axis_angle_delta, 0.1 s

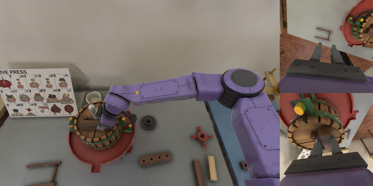R 375 162 228, 0 47 -88, -100 0 0, 29. L 270 461 362, 0 0 -100, 17 -98 0, 32. Base. Head 0 52. Camera 125 0 756, 62 0 -79, 0 -100 0

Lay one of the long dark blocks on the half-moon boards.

right position: 0.0 0.0 0.3; rotation: -0.36 -0.33 0.87 0.1; gripper: 0.0
left position: 0.0 0.0 0.0
base: 0.0 0.0 0.0
head: 0.1 -0.2
